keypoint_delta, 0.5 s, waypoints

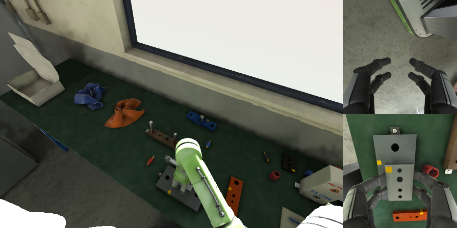R 54 716 225, 0 100 -1, 49 1 87, 49, tips 19 -32 145, 18 32 146, -18 32 146, -18 -33 146. L -364 1073 -130, 1 95 -31, 78 -20 -60, 39, tips 18 28 147, 18 -28 146, -18 -28 146, -18 28 147. Base. Head 0 50. Camera 1647, 0 77 64, 100 0 0

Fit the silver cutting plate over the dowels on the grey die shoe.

R492512490506500517491500489t500534487i500452477m500452477r500548477 L500500500503500497496501502t500500500i500499501m500499501r500500500 B500500500 E499499
